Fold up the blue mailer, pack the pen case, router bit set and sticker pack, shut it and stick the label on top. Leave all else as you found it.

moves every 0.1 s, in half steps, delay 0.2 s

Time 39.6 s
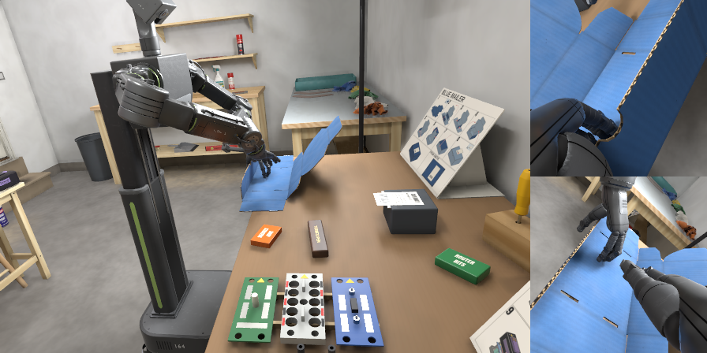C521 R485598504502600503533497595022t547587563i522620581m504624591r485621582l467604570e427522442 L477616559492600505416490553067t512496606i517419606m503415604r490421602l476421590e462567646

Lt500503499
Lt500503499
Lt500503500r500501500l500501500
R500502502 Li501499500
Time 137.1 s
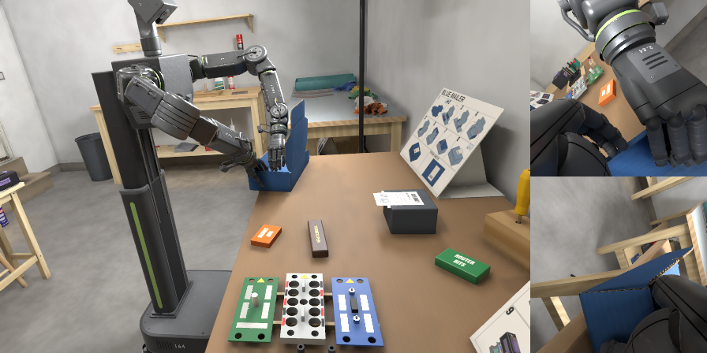C521 R483614526543590489499512599003t513532603i517550605m503546604r490542601l477546592e440532451 L496600529497598482518519597032t513482605i517439606m503435607r490438603l477437592e488514613

R494506503500494500500 L497508507502496502500m501510498
R494508501t502531483r500501500
Lm500510498
Ri496482492r500499499
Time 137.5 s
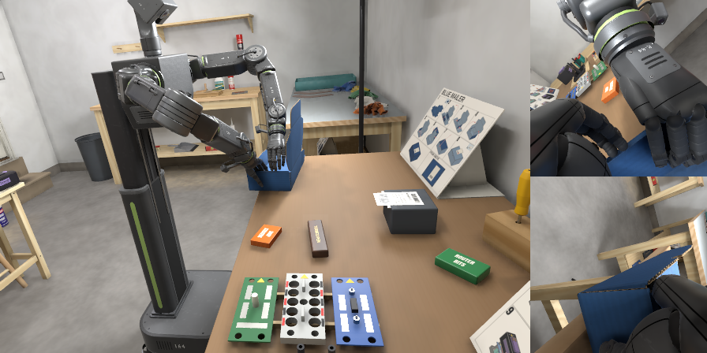C521 R483614527544589491494512599003t514531603i520550605m503545603r490542602l477546592e441530451 L496600530498598481514519597031t513482605i517439606m504437606r490438603l477437592e488513614

Ri496483492r500496498
R500500502500500500500 Lm500503500
R498500500
Lm500502500
Rt502532482i493482492r501498499
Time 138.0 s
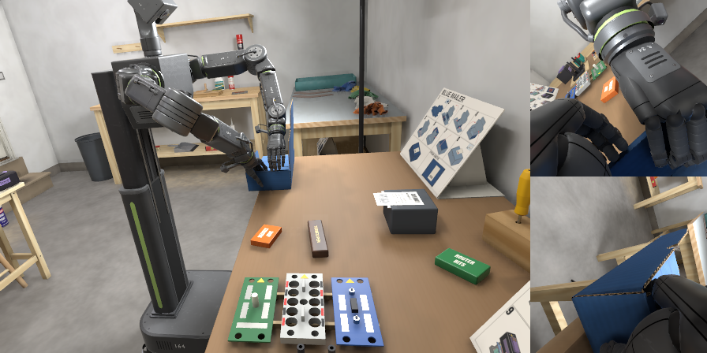C521 R483614527544589492494512599003t514531604i523548605m503545604r490543601l477546592e441530451 L495601530498598482514518597029t513482605i517439606m504442605r490438603l477437592e488513614

R498500502500500500500 Lm500501501
hold
Ri494481490m501493496r500497498 Lm500500501
hold
Rt501531483
R498502500t500516494i498491497m501497499r501499500 L499492508m499499502
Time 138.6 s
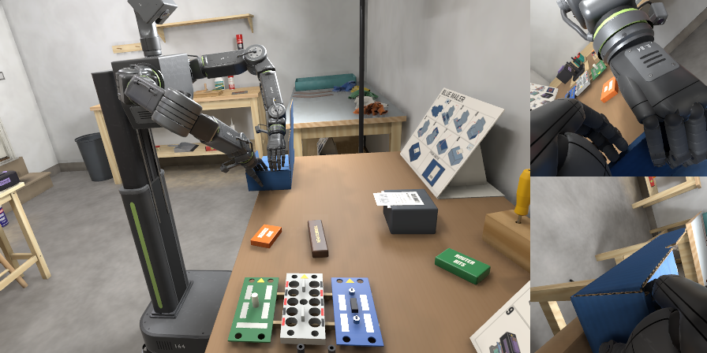C521 R483614527544589492494511599003t514531604i521548605m503546604r490543601l477546592e441530451 L496601530498598482514518597029t513482605i517439606m504442604r490438603l477437592e488513614

R498506500498500500500t501500500i501501500m500501500r501500500 L500468516
R496506499496500503500t501499500i501502500r500501500l500502500 L502456540498496500500t500506500i501495500m499493502r500495500l500495500
Rt501500500i501500500l500501500 L501458573494488501500t500507500i501494500m500492500r500494500l500494500
R498502500t500500499i501500500r500501500l500501500 L501474603490482501500m501493499
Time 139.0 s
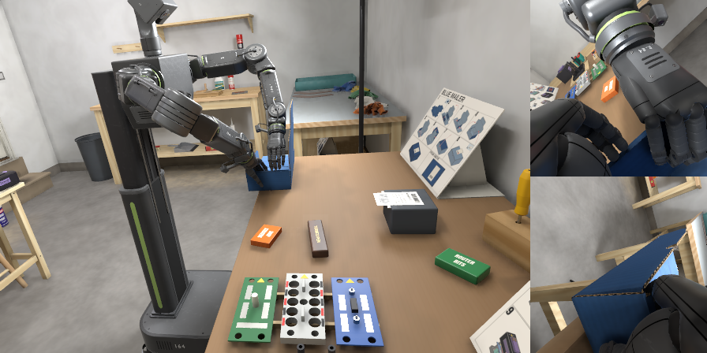C521 R483614527544589492494511599005t514530604i519549605m503546604r490544601l477546592e441530451 L496599531498598482514518597029t513482605i517439606m503441606r490438603l477437592e487512615

Rt500499500i501501500m500501500r500502500l500502500 L502486621488478502500
R499494504t500493500i501507500m500508501r500510500l499509500 L501492629486476500500t500501500m500499499l500499500
R498490502t499495500i500506500m500507501r500507501l500506500 L502496631486476500500
R498484502t499493500i498507500m500508501r500509501l500508500 L500498632488474500500
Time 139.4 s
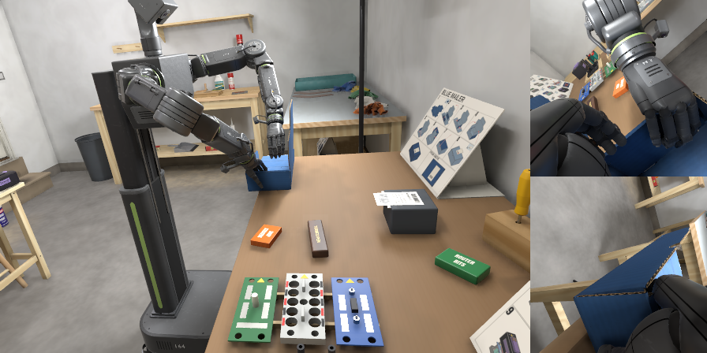C521 R483615526543590491494513599008t514528604i521551605m503547604r490545601l477548592e442530452 L496593546499597477505523597043t513488605i518433606m503433606r490433603l477431592e485508633

R496478501t499498500i497501500m501503500 L498500632490474500500
R498474500500502502500t499495500i497504500m501507500r500509500l500509500 L498502632492474499500
R498470502503504506500t499499500i498500500m500503500r500504500l500503500 L497502630492474501500
R501466504506512513500t500495500i499505500m500506500r500506500l500506500 L501510629494478501500
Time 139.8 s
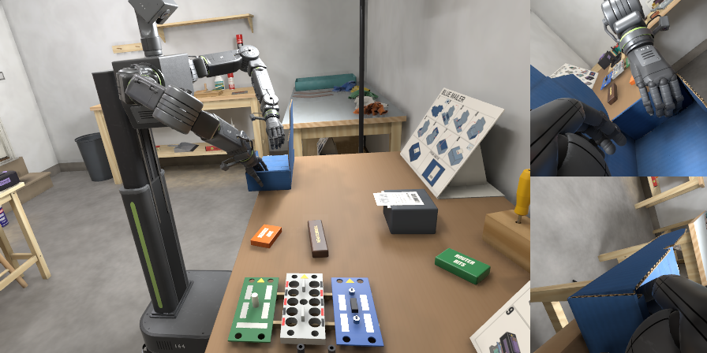C521 R483612527543590491494513599023t513522604i520558605m503556605r490555602l476557592e442529451 L497592568504595470490530595043t513489605i518433606m503433605r490433603l477431592e474513659

R501462508510520523500t500499500i500501500m500501500r500501500l500501500 L507518628
R503460508510526529500t500494500i500505500m500505500r500505500l500505500e509474507 L514528621498494500500e427526555
R505460509511528533500t500498500i500501500m500501500r500501500l500501500e511470506 L523532614e440538542
R505460509511528533500t500495500i500505500m500505500r500505500l500505500e507478505 L544542592498502500500e465530523
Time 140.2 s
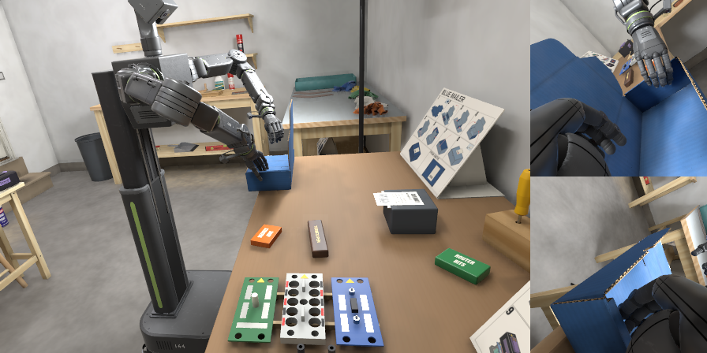C521 R482607527536593491499510600031t513518604i518561605m503561605r490562602l476563592e442524451 L497594591508594466478535591043t513489605i518433606m503433605r490433603l477431592e458516677

R503458510513530534500t500499500i500501500m500501500r500501500l500501500 L574550562494506499500e520550483
R502466512510532529500t500494500i500506500m500506500r500506500l500506500 L595554526491506497500e560554453
R498482514507536519500t500499500i500501500m500501500r500501500l500502500 L599556501491506497500
R495492521501538510500t500494500i500505500m500505500r500506500l500506500 L575540491
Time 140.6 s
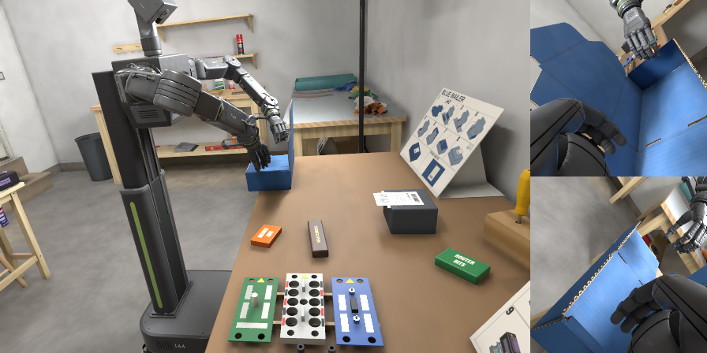C521 R483600529516599493515504599038t513514604i518565605m503565605r490565602l477567592e443519452 L504600608508593464479537591043t513489605i518433606m503433605r490433603l477431592e452523681

R491496524499540506500t500499500i500501500m500501500r500501500l500503500 L539522492
R490496526499540506500t500494500i500505500m500505500r500505500l500505500 L512506496500500498500
R490498526499540506500t500498500i500501500m500502500r500501500
R491498524499542506500t500495500i500505500m500505500r500505500 L498498498
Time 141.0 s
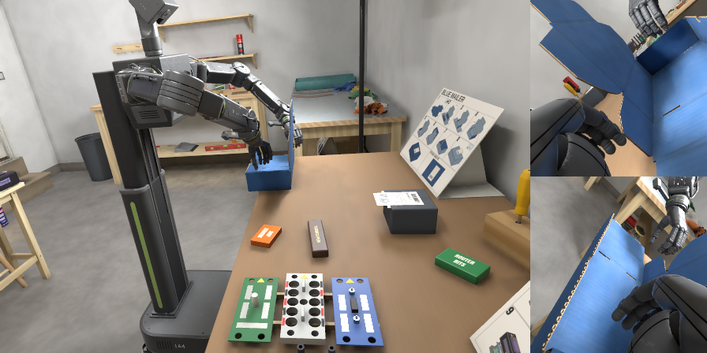C521 R483598532504600493536505593046t513510604i518569605m503569605r490570602l476573592e444520452 L519608608507591460481540590043t513489605i518433606m503433605r490433603l477431592e462531672

R491500524499542504500i500502500m500503500r500502500l500502499
R493498523499542504500t500495500i500505500m500505500r500505500l500503499
R493498523501540504500t500496500m500503500r500502500l500501499e519520521
R492496526501540506500t500496500i500505500m500504500r500505500l500503499e522520525
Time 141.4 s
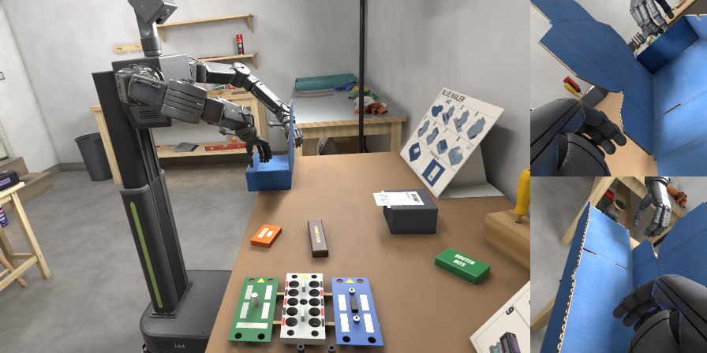C521 R481597537498600492558508581055t512506604i518573605m503573605r490574602l476576592e446526454 L519608608508591460482541590043t513489605i518433606m503433605r490433603l477431592e462531672

R491498524499540506500t500495500i500505500r500503500l500503499e524518527
R492498526499540506500m500504500r500505500l500504498
R491498524499540506500t500494500i500505500r500504500l500503499
R491498524499540504500t500497500m500505500r500504500l500503499
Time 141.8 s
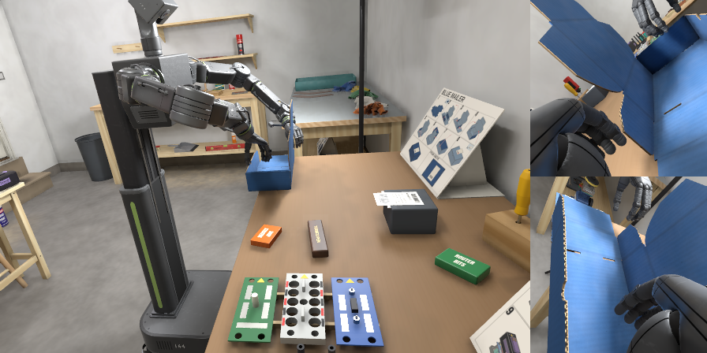C521 R480597541493599493576510564065t512501604i518578605m503578605r490578602l476580590e449530458 L519608608508591460482540590043t513489605i518433606m503433605r490433603l477431592e462531672

R491498522499540506500t500495500i500505500r500505500
R491510520499536504500m500505500r500505500l500504498
R490530514499526504500t500497500i500503500m500502501
R491554507498516502500t500497499i500502499m500505500r500504500l500504498
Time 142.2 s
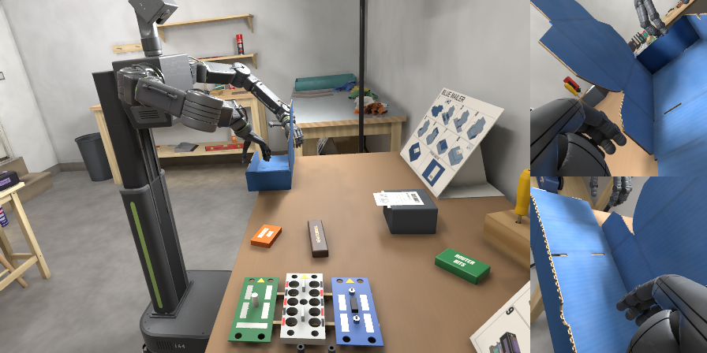C521 R479597545488599494589514543076t512495604i518584605m503583605r490583603l477583589e453534464 L519608608508591460482540590043t513489605i518433606m503433605r490433603l477431592e462531672

R490572503t500497499i500503499m500505500r500504500l500503498e498540516
R490576500
R488572500
R490562500
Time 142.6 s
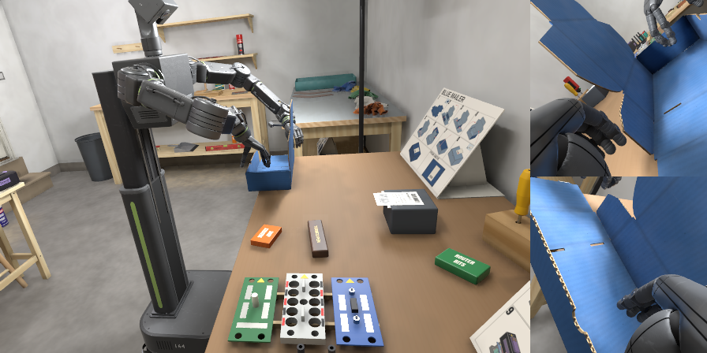C521 R477605547485599495594516532080t512491603i518586605m503588605r490589603l477587587e455540468 L519608608508591460482540590043t513489605i518433606m503433605r490433603l477431592e462531672

R490554500t501502501i500498501m500498500r500498500l499501499
R494538499 L506504489
R496526499t500503501i500499500m501498501r500500499l499500500 L520514473
R498524498t500504501i500499500m501496502r500496500 L523520452
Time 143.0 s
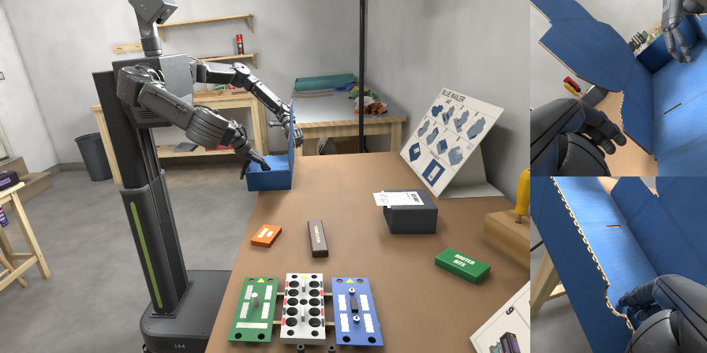C521 R476616548485599495594515532080t512490603i518589604m503589605r490590603l477585587e453547470 L519608608508591460482540590043t513489605i518433606m503433605r490433603l477431592e462531672

R502522498t500511502i500495501m501494502r500492500l500498501 L515520437
R502520498r500493500 L502512445
R502520498t500509501i500495501m501494502r500494500l500498501 L497504466
R502522500l500499501
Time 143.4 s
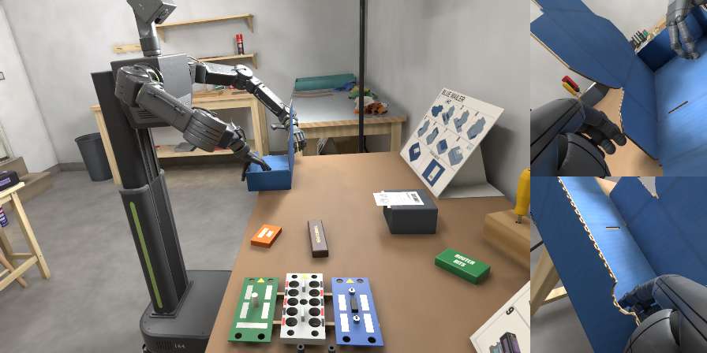C521 R477617548489599496594512532079t513495605i518586605m502587603r490585602l477583589e453548470 L522611601508591460482540590043t513489605i518433606m503433605r490433603l477431592e467534667

R502522500
hold
R500522498i500498501
hold
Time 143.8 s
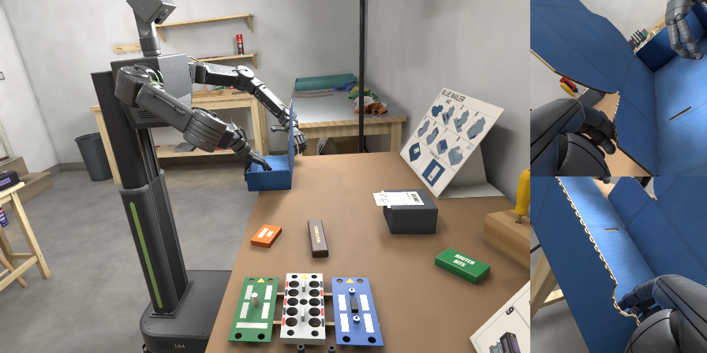C521 R477617548489599497594511532068t513503606i518583605m502584604r490579602l477580590e453548470 L521612597508591460482540590043t513489605i518433606m503433605r490433603l477431592e468535665

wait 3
L504502499
L506502499
hold
hold
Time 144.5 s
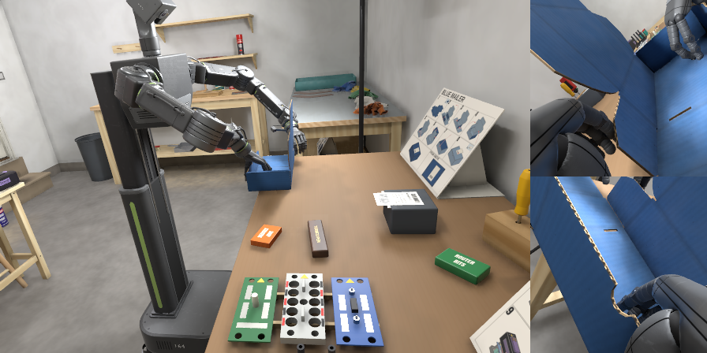C521 R478617549490599497594511532067t513503606i518582606m502583604r490579602l477580590e453548470 L521612597508591460482540590043t513489605i518433606m503433605r490433603l477431592e468535665

hold
L476500502498498500500
L450500504496496499500
L431500498494494499500
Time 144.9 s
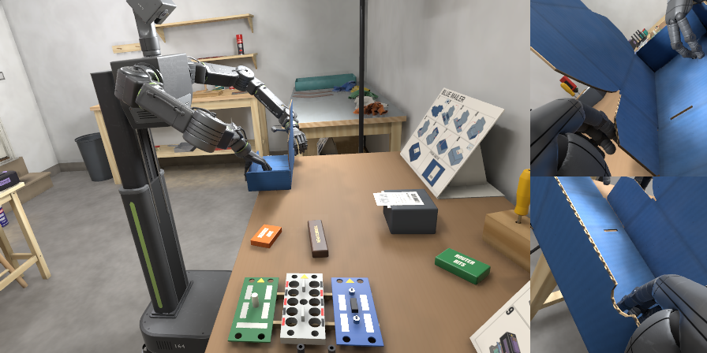C521 R478617549490599497594511532067t513503606i518582606m502583604r490579602l477580590e453548470 L522612597508591460482540590043t513489605i518433606m503433605r490433603l477431592e468535665

L429500488494494499500
L435500471
L441502458500500500500i500500499
L449502447504502501500
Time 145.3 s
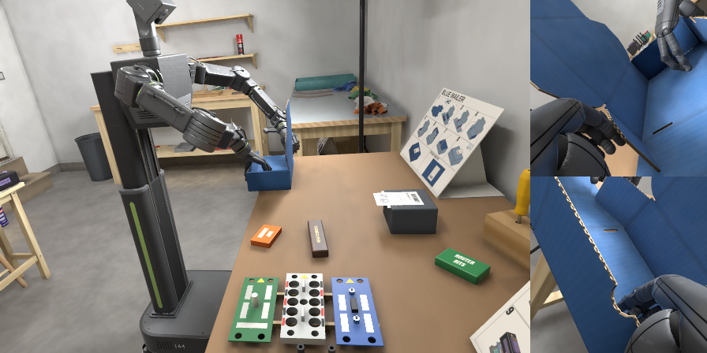C521 R478617549490599497594511532067t513503606i518582606m502583604r490579602l477580590e453548470 L512612596510590458479543588043t513489605i518433606m503433605r490433603l477431592e461535671

L455504440510504502500
L462506435515506504500
L469508432517510504500
L485510427521512505500
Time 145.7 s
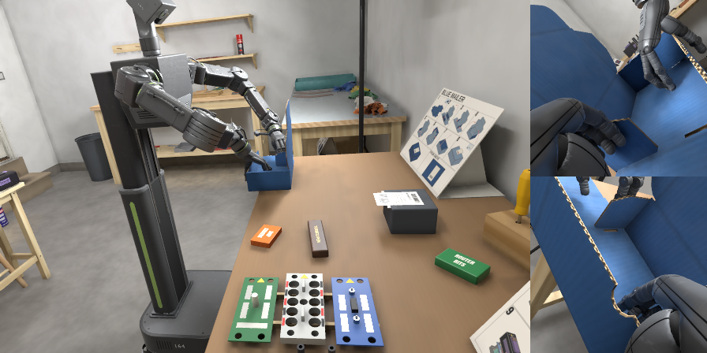C521 R478616549490599497594511532067t513503606i518582606m502583604r490579602l477580590e453548470 L502612588510591460479541589043t513489605i518433605m503433605r490433603l477431592e460536672

L500508431525512506500i500500501
L498492460521508505500
L487474494512506502500
L475456520506506501500
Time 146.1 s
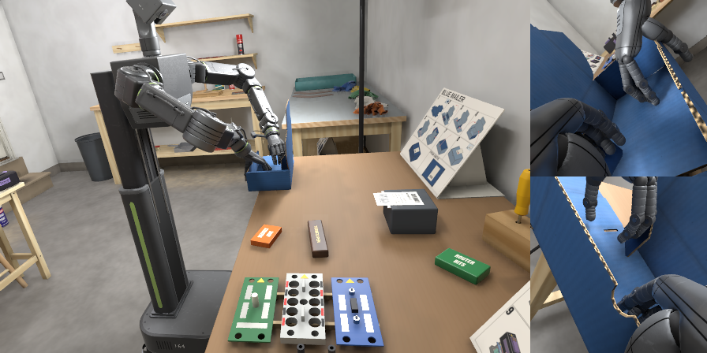C521 R478616549490599497594511532067t513503606i518582606m502583604r490579602l477580590e453548470 L498614576505595471484530594043t513489605i518433605m503433605r490433603l477431592e471531662

L471448535504508501500
L471444539504510501500l500499500
L468446543506510501500
L453460554504512501500
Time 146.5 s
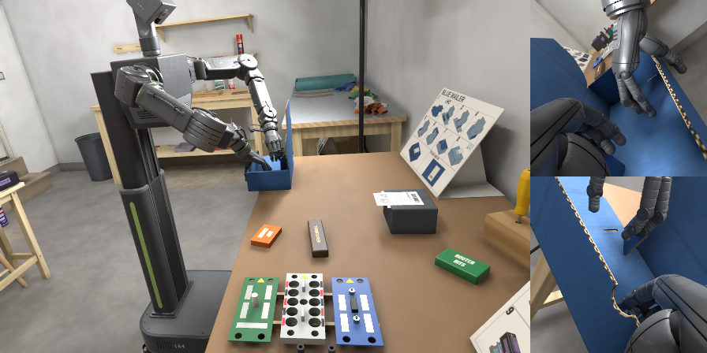C521 R478616549490599497594511532067t513503606i518582606m502583604r490579602l477580590e453548470 L494607577504597477487524596043t513489605i518433606m503433605r490433603l477431592e473521661

L437476564502512502500e445474561
L422492572500512502500e420508583
L415500578500512502500e397530594
L413504580502512502500e383538593
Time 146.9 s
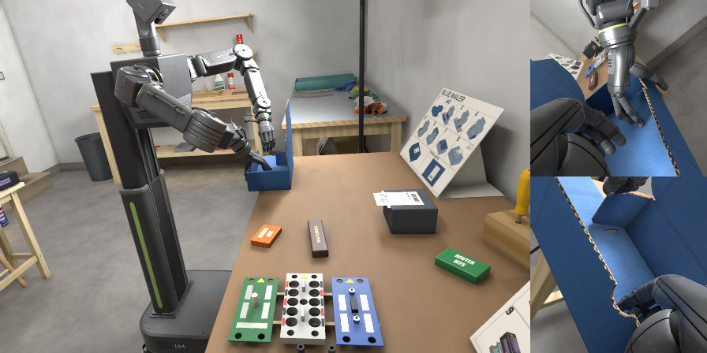C521 R478617548490599497594511532067t513503606i518582606m502583604r490579602l477580590e453548470 L486600586502598479493521597043t513489605i518433606m503433605r490433603l477430592e467511668

L415508578502512502500e375540580
L432526561e405538553
Re510498511 L453546539502506502500e449536524
Rt500503500i500498500m502497501l500499500 L477566520e494538499
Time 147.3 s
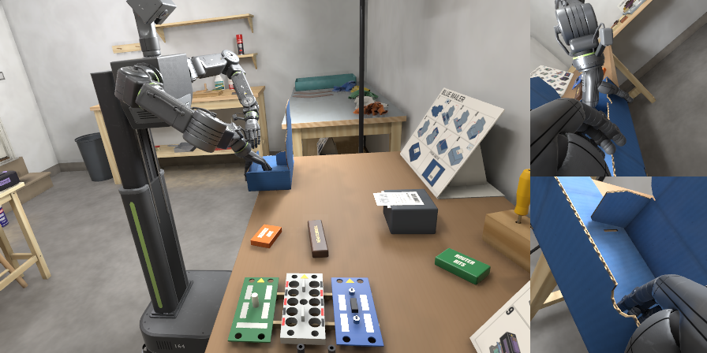C521 R478616549490599497594511532067t513503606i518582606m502583604r490579602l477580590e453548470 L471600599501598479500521598043t513489605i518433606m503433605r490433603l477430592e448517684

Ri500497500r500498500l500498501 L493570507e509542493
L519552503e518536487
L544526499502502500500e522524487
L564504494506502499500e533510481
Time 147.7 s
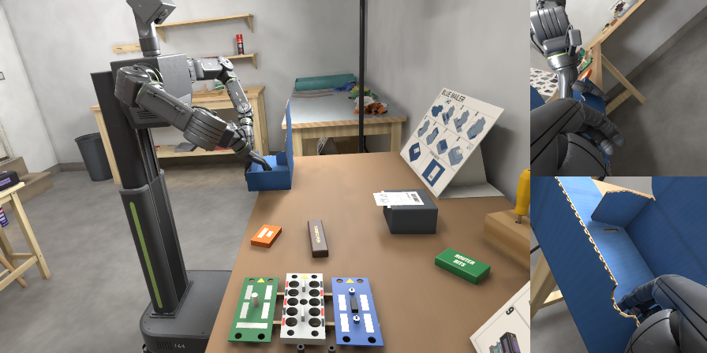C521 R478616549489599497594511532066t513504605i518582606m502583604r490579602l477579590e453547470 L465609604500598479502521598043t513489605i518433606m503433605r490433603l477430592e443524686

L570496483510504499500
Rt500499500i500498500 L566492470514504500500e558494467
Rt500498500i500499500 L560490457516504500500l499500500e566492458
Rt500497499m502498501 L553488448520504499500e569488451
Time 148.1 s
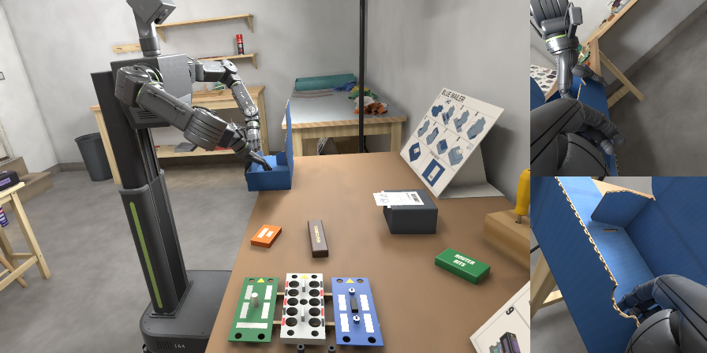C521 R478617549490599497594511532065t513504605i518582606m502583604r490577602l477578591e453547470 L473612604499598482504518598043t513489605i518433606m503433605r490433603l478431592e448527683

Rt500498500i500500501 L550486442522506497500e572486443
Rt500498500m501499501 L545486439522508497500e573480436
Ri500501500 L541488437522510497500e569486433
Rt500501500i500500499 L529490435520512497500m500499500e563488432
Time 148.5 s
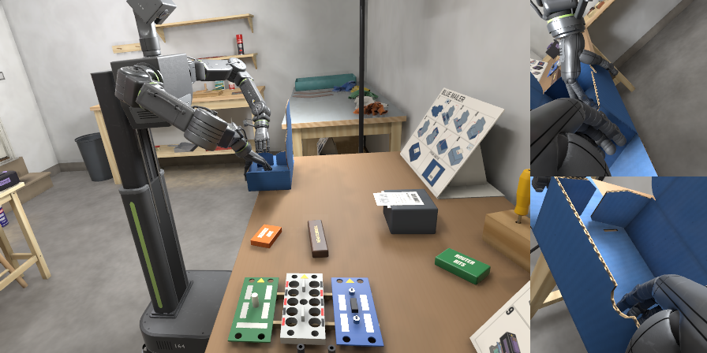C521 R478616549489599497594511532068t513501605i518582605m502582604r490577602l477578591e453547470 L483610596499600493507507600043t513489605i518433606m503434605r490433603l477431592e460525675

Rt500506501i500497500m501497501 L516492435518514497500
L491496439514516498500
Rt500506501 L472498446510516499500i500499499
Rt500502500i500498501m501498501 L472498464506510499500
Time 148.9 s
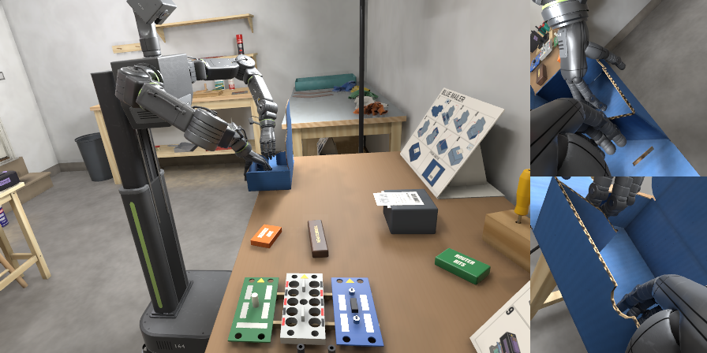C521 R478617549489599497594511532069t513500605i518582605m502582604r490577602l477578591e453547470 L489608585501600505514495599043t513489605i518434606m503433605r490433603l477431592e472523663

Ri500499501 Li500498499
Rt500499500 Li500498500
Ri500499500m501498501 L500502500
Rt500499500
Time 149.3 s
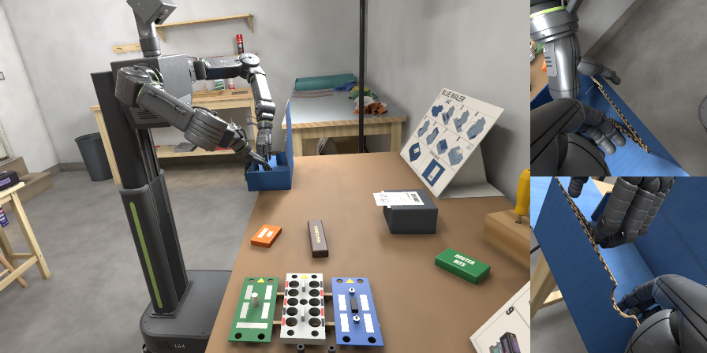C521 R478617549490599497594511532067t513503605i518582606m502582604r490577602l477578591e453547470 L485608578502599510521490597043t513489605i517433605m503433605r490433603l477431592e477521656

Rt500504500i500498500 L502498500
L514482502
Rm501498501 L525464506498500500500
Rt499500500i500499500 L529448518488496502500i501500501
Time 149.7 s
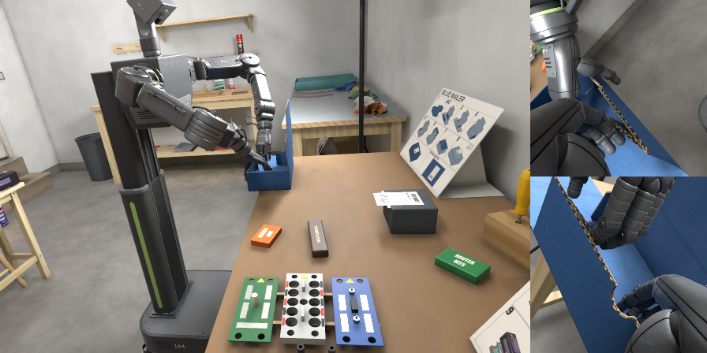C521 R478617549490599497594511532067t513503605i518582606m502582604r490577602l477578591e453547470 L485607578502599510521490597044t513489605i517432605m503433605r490433603l477431592e477521656

Rt499498500m501499501 L525442533476490504500
Rt499497500i500500501 L517444548466484505500
Rt499497500 L511454561460480506500i500501500
Ri500501500 L502480581458480504500
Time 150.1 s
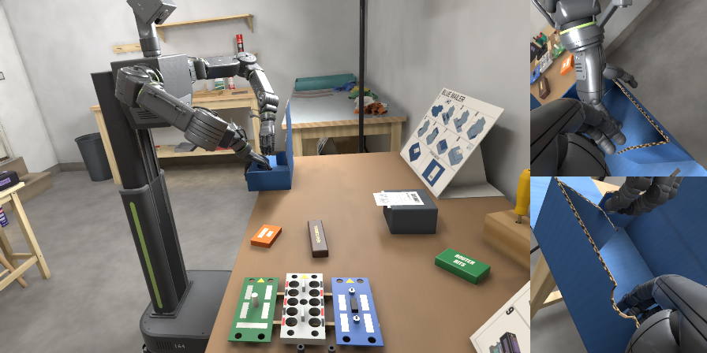C521 R478617549490599497594511532067t513502605i518582605m503582604r490577602l477578591e453547470 L489598581501600502518498598044t513489605i518432606m503433605r490433603l477431592e473520662

Rt500502500i500499499 L495508602458482502500
Rt500506501i500498500m501497501 L491528615458482502500
L488534621458482502500
Rt500506500i500496500m501497501r500499500 L488536621458482502500
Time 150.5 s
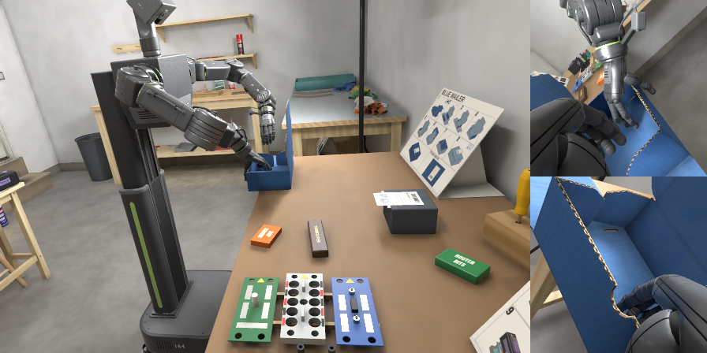C521 R478616549489599497594511532069t513500605i518582606m503582604r490577602l477578591e453547470 L489595595500597477506523597043t513489605i518433606m503433605r490433603l477431592e456525678

Ri500496500 L487538617458482500500
L491546602460482500500
Rt499500500i500497501 L492556582461484498500
Rt500498500i500498501 L496574551465486497500
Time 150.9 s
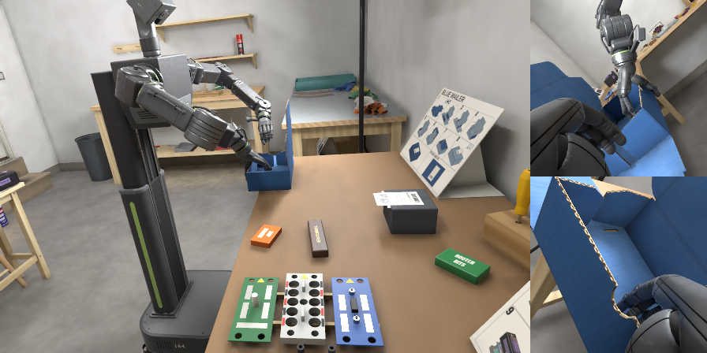C521 R478617549490599497594511532064t513505605i518582605m502582604r490576602l477578591e453547470 L486601615503588453496547588043t513489605i518433606m503433605r490433603l477431592e439529687

Rt500497500i500499501m501498501 L497586521467488497500
Rt500497500 L499586494473490498500
L499574478479494497500
Rt500498500m501499501 L498548460e526546470
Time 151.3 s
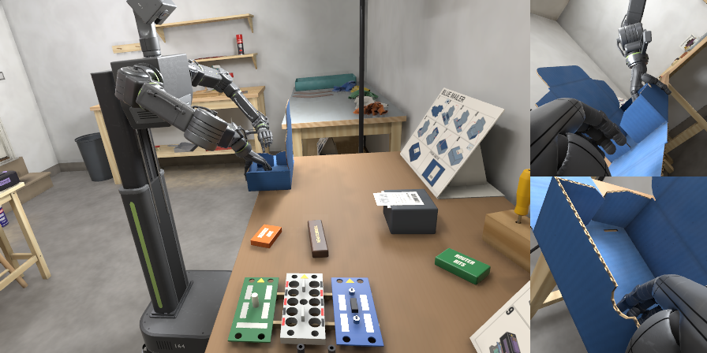C521 R478616549490599497594511532066t513503605i518582606m502582604r490576602l477578591e453547470 L486613623508576435491565575043t513489605i518433606m503433605r490433603l477431592e439536685

Ri500500499 L498518450
Rt500499500 L499472456502498502500
L500432472509498503500
Ri500500501 L498406476514500502500
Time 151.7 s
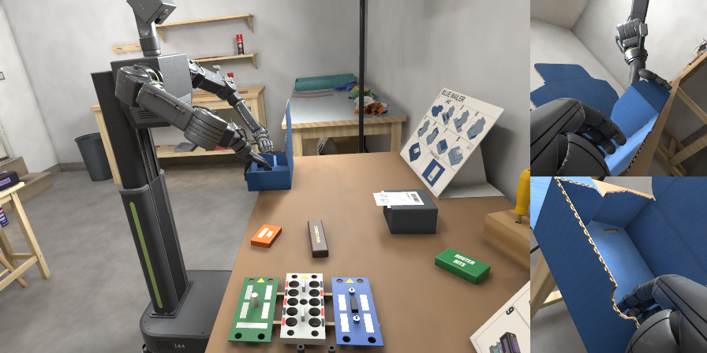C521 R478617549489599497594511532069t513500605i517582605m502582604r490576602l477578591e453547470 L486620616511571430490571570043t513489605i518433606m503433605r490433603l477431592e443546680

L497400470518500501500
L497404454521500503500
L496410444523500505500t500499500
Rt500502500m501498501 L496416432523502505500
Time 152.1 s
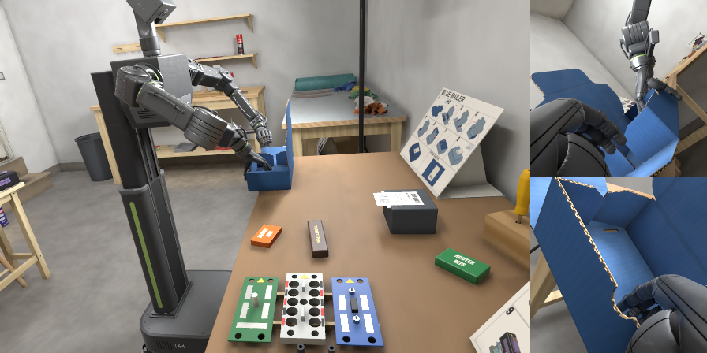C521 R478616549489599497594511532070t513499605i517582606m502582604r490576602l477578591e453547470 L485605611510577437489564576044t512490605i518433606m503433605r490433603l477431592e439536686

Rt500503500i500499500 L495424424523502505500t501497500
Rt500504500i500498500 L493434414525500504500
Rt500502500 L493446412523500503500t501496499
Rt499500500i500499500 L496462436514498502500
